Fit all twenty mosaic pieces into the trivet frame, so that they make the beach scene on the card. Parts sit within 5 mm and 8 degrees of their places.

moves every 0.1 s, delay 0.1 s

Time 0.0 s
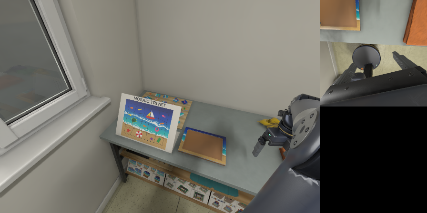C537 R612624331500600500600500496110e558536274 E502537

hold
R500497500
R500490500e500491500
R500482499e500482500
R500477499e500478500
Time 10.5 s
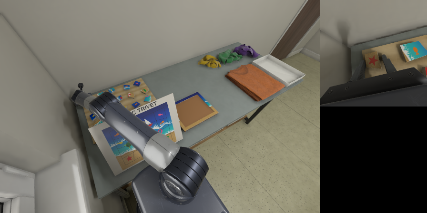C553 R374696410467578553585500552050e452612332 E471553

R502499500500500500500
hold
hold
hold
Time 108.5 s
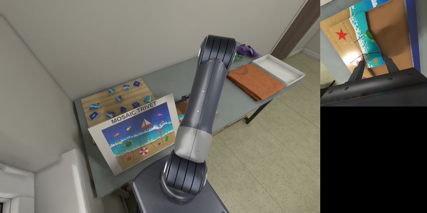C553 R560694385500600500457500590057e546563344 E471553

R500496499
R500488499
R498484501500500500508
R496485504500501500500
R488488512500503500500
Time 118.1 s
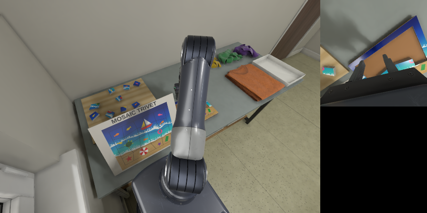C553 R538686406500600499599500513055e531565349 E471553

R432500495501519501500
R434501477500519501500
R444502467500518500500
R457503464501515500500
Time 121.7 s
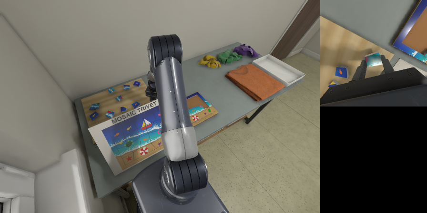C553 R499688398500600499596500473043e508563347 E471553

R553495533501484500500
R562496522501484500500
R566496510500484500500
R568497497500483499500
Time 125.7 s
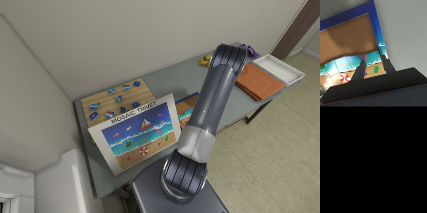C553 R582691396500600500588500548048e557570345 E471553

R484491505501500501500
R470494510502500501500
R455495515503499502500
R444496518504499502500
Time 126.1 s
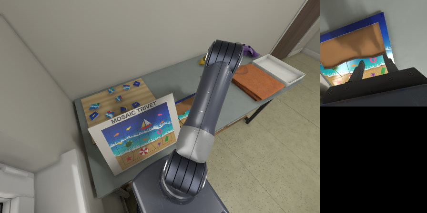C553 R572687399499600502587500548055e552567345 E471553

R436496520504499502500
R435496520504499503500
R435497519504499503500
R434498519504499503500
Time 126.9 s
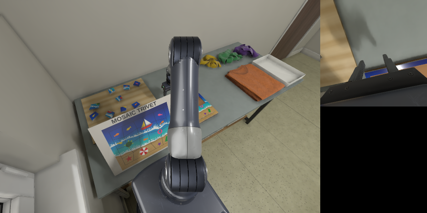C553 R516685416492599514586500551055e523566350 E471553

R434499515504499503500
R433499514505499503500
R434499513505499503500
R434500512504499504500
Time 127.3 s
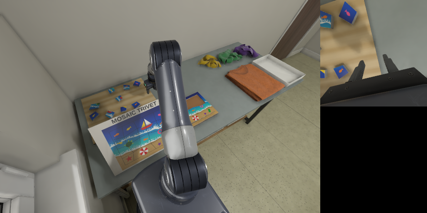C553 R490685422489598519585500553055e508570351 E471553

R432500512504499504500
R432501511504498503500
R434501510505498503500
R432501510505499503500
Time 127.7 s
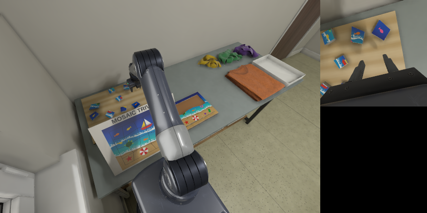C553 R461686428484596524584500554055e494578352 E471553

R432501509504499503500
R434502508504499503500
R440502506504499503500
R448503505504499503500
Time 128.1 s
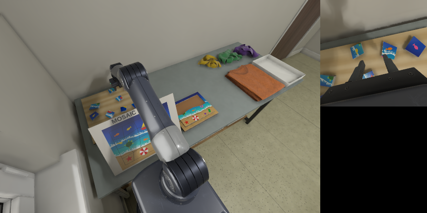C553 R427687433480593530583500556055e480591351 E471553

R465504504503499502500
R480506502
R492505500
R498502500
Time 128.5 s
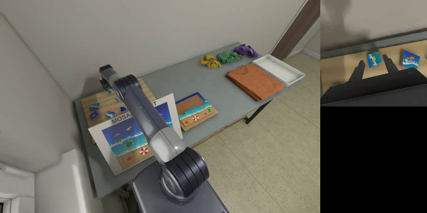C553 R414690434478592533583500556055e472605350 E471553

hold
hold
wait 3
R503499500
hold
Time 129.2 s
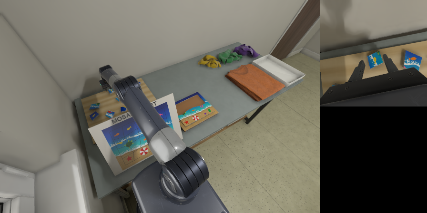C553 R413690434477592533582500557055e472607350 E471553

hold
hold
R501504500
R501509500
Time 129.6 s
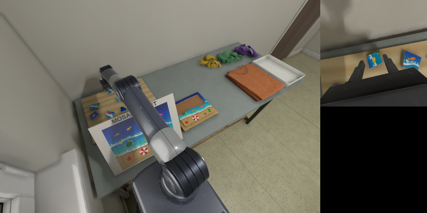C553 R414690435477592533582500557055e472606350 E471553

R501514499
R501514499
R501510499
R501503500
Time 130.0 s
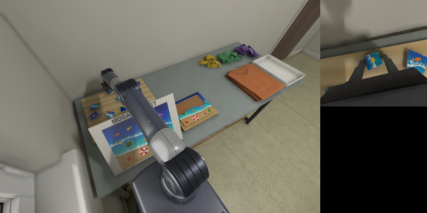C553 R414696434478592533582500557055e472611350 E471553

hold
R501499499500500501484
hold
hold
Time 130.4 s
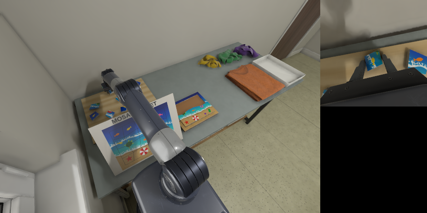C553 R414697434477592533582501557047e472611350 E471553

hold
R501498500
R501491500500500500494
R501485499
R501488499
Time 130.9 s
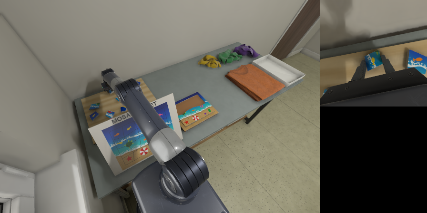C553 R414696435477592533582501557045e472610350 E471553

hold
hold
R504493499500502500500
R510487497500504500500
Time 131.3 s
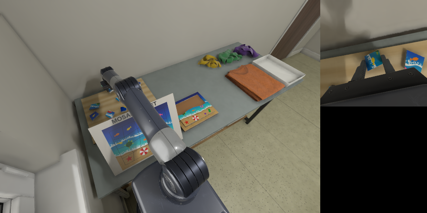C553 R414693435477592533582501557045e472608350 E471553

R525487494501510500500
R541492491500516500500
R556494487500522500500
R565496485500526500500
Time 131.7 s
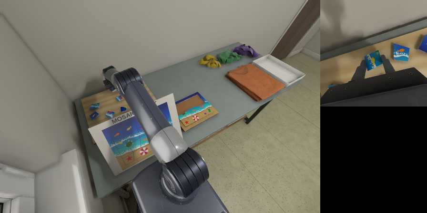C553 R424688432482591536590500544045e475594349 E471553

R569498484499528500500
R568501484499528500500
R559503486500524499500
R548504488500519499500
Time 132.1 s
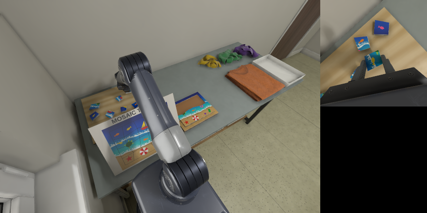C553 R449688426495591540600501509045e484577347 E471553

R530508493499513499500
R515511496499507500500
R506514498
R502513499
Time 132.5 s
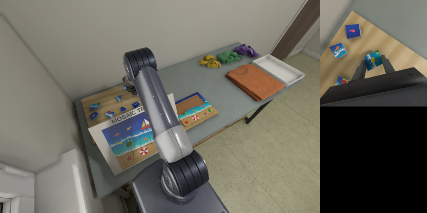C553 R466691422506592540599500484045e488575348 E471553

R501510500
R501506500
R501503500
hold
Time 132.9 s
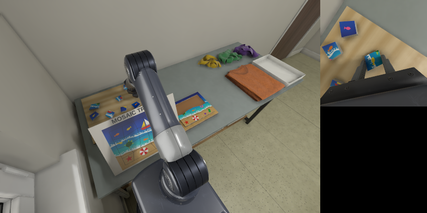C553 R467696422506592539599500483045e488578349 E471553

R500499499
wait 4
R500499499
hold
hold
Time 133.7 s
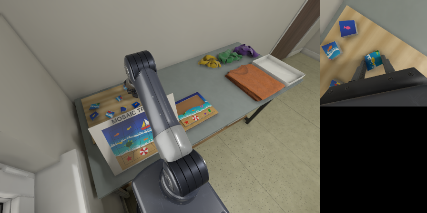C553 R467697422506592539599501483045e487579349 E471553

hold
R501499499501500500514
R501499499501500500504
R500499500500500500500
hold
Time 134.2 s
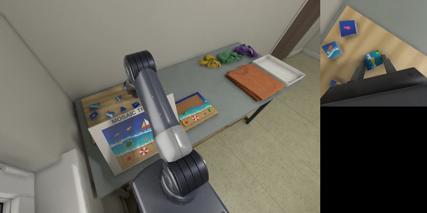C553 R467696422506591540599501483049e487578349 E471553

R501496499
R501488499
R501486499500499500506
R501491499500496500500
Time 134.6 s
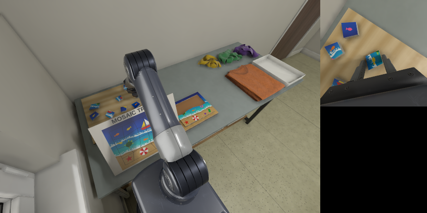C553 R467693422506591540599501483049e488577349 E471553

R501496500499489500500
R501497500497478500500
R501498500496471500500
R501498500496467499500
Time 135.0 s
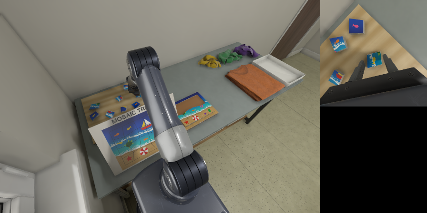C553 R467692422497593537600500507055e490574348 E471553

R501498500496465499500
R501497500496462498500
R500498499496460497500
R500498499496456496500
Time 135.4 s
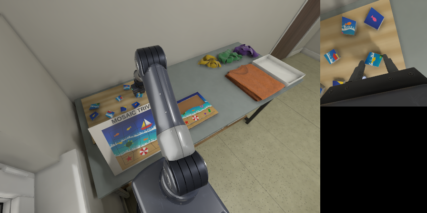C553 R467691422483595527586500551055e496575351 E471553

R501498499497453495500
R501497499498452495500
R500497499498451495500
R501498500499450494500
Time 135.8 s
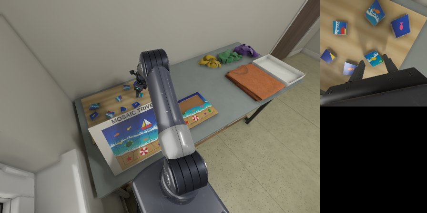C553 R467690422477597506525500597055e499580355 E471553

R501499500501452494500
R501498499502452494500
R500498499503451494500
R500498500504452495500
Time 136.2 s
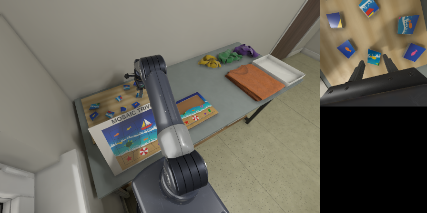C553 R467690422487599493453500588055e497587357 E471553

R500499500504452495500
R501498500504455496500
R500499499504461498500
R501500499504472499500
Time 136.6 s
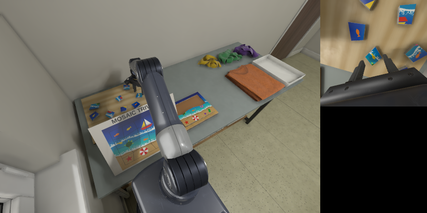C553 R467689422498600494407501537055e494589357 E471553

R501500500503485499500
R500500500501493500500
hold
R501499499
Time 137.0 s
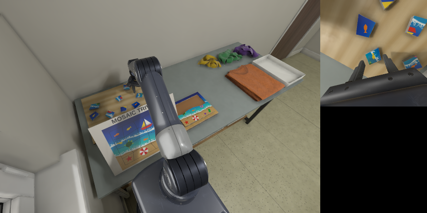C553 R467690422500600497401500516055e493588356 E471553

hold
hold
R500506499
R500512498
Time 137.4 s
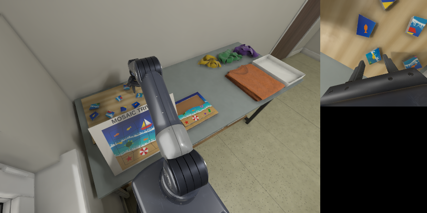C553 R467690422500600497401500516055e493588356 E471553

R500513498
R500510498
R501506499
hold
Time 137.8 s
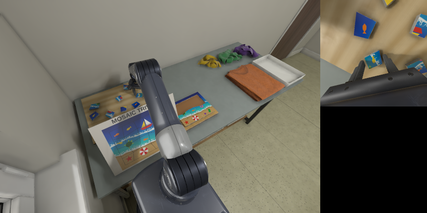C553 R467695422500600497401500516055e492591357 E471553

hold
R500499499500500500484
hold
hold
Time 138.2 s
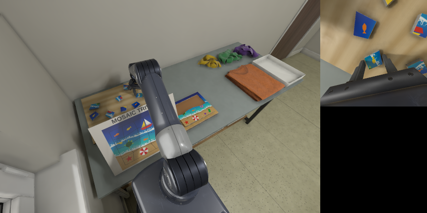C553 R467696422500600497401500517052e492591357 E471553

hold
R501498499
R501491499
R500485500
R500488500
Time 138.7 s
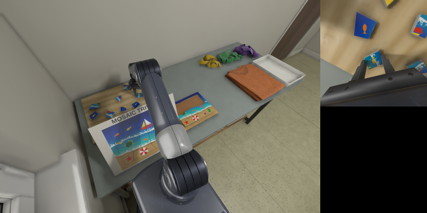C553 R467694422500600497401500516045e492590357 E471553

hold
hold
hold
R504494498500502500500
R510490497500504500500
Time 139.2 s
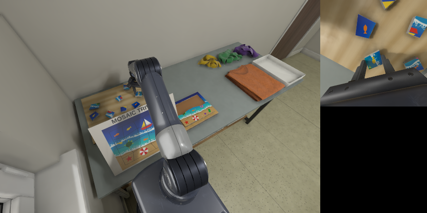C553 R467691422500600496401500516045e492589356 E471553

R524489495500509500500
R540492492500514500500
R553494490500520500500
R564495487500524500500
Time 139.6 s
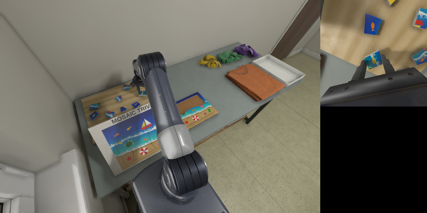C553 R477688420499600497404500529045e498582355 E471553

R566496485500525500500
R566496481500526500500
R564497474500526500500
R560498467500526499500
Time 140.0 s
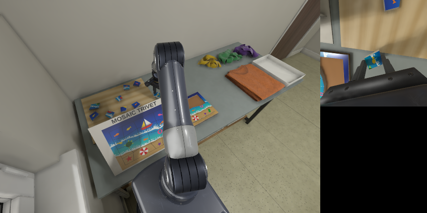C553 R501686414498600497419500559045e513571353 E471553

R552500458499525499500
R545501451499525500500
R533502452500521500500
R521503458500517499500
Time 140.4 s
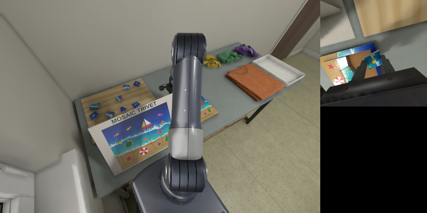C553 R528686396497600498452500588045e527561346 E471553

R510506473499511499500
R505509486499505500500
R502506495500502500500
hold
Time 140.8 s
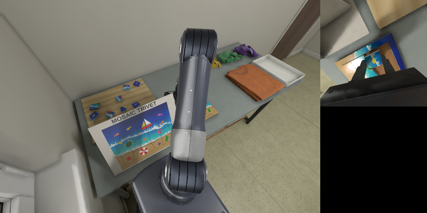C553 R534689383497600498469501595045e531557343 E471553

hold
hold
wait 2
R499500500
hold
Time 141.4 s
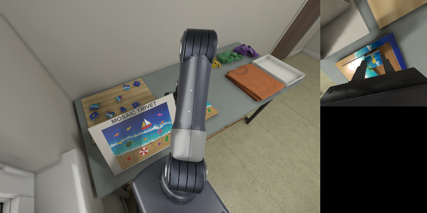C553 R534690383497600499469500595045e531558343 E471553

hold
hold
R500503499
R500506498
R500508499
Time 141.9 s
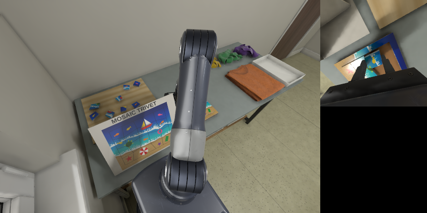C553 R534691383497600499469500595045e530558344 E471553

R500508499
R500506498
R500503497
R500500497
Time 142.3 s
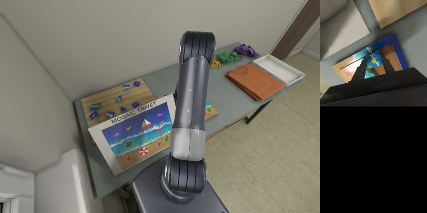C553 R534694383497600499469501595045e531560345 E471553

hold
R500500499
hold
R500500499500500500514
R500500499500500500504
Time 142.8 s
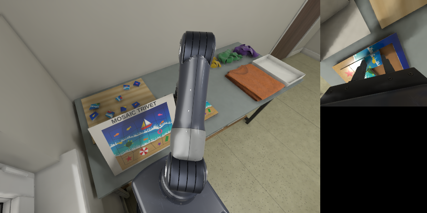C553 R533694382497600499469501595045e531560345 E471553

hold
hold
R500498500
R500492500
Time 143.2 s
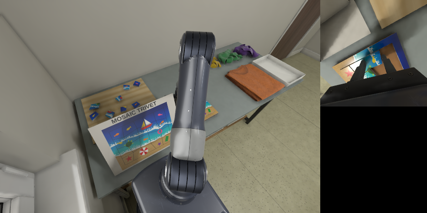C553 R533694382497600498469501595049e531560345 E471553

R500486500500500500520
R499486502500499500500
R496489507500498500500
R490493521501495499500
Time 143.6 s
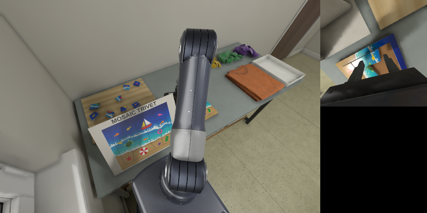C553 R533689383497600498468501595063e530557343 E471553

R484494535501492499500
R476496546501489498500
R469497552501487498500
R462497554501486498500
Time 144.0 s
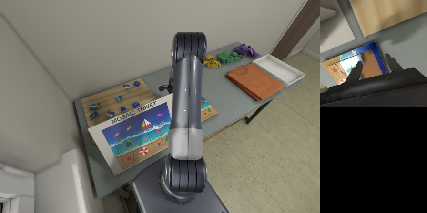C553 R525687400500600499456501590069e525561347 E471553

R458497551502486498500
R452498544503486498500
R445498536503486498500
R441498524502486498500
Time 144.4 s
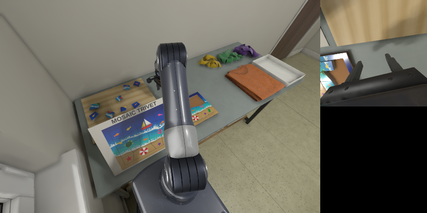C553 R505686421503600502437501578069e514573354 E471553

R437498513502486498500
R435498501503486498500
R435499491503486499500
R435499483503486499500
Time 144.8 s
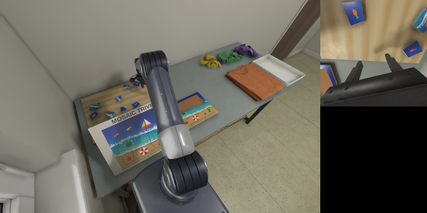C553 R477685425506600506422501563069e498581355 E471553

R438500478503486499500
R438500474503486499500
R440500471502486499500
R440500470502486499500
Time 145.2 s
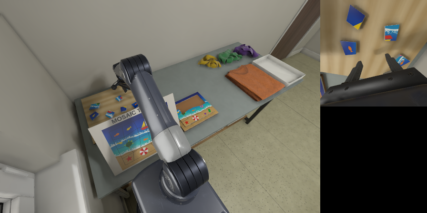C553 R449686416506599511411501545069e483582349 E471553

R441500471503486500500
R441501472503486500500
R440501473502486500500
R438502476502486500500
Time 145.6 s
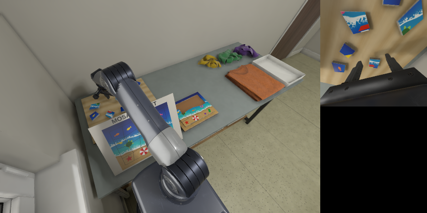C553 R423686404505599516403501525069e469584341 E471553

R439502481503486500500
R446503489503488500500
R456504495502490500500
R473505498501494501500
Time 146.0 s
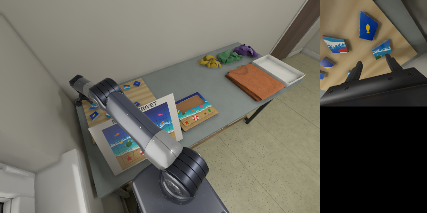C553 R400687397503598520400501507069e457596334 E471553

R487506499500497501500
R496503500
hold
hold
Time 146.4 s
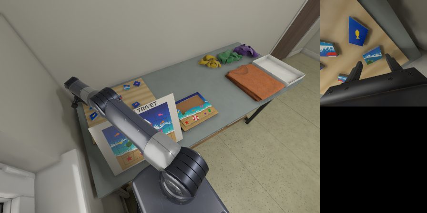C553 R392690397501598521400501501069e454607333 E471553

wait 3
R502499500
hold
R502498500
hold
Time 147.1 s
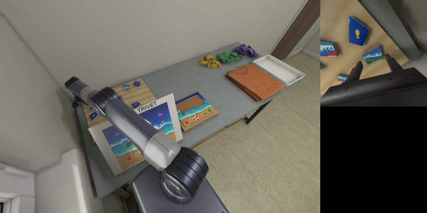C553 R392690397501598521400501501069e454607333 E471553

hold
R501505499
R501510499
R501512499
